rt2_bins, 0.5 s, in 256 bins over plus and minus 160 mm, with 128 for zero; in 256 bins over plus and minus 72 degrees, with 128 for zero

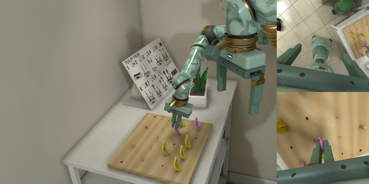R 389 -413 76, 14 -13 -98, 68 -71 19, 7. L 446 64 471, 0 0 -100, 0 -100 0, 110. Base. Camera 826 552 817, -25 -85 -47, -94 33 -10

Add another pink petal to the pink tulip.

0 108 108 201 128 127 118 244 128 128 128 128 128 128 0 128 128 128
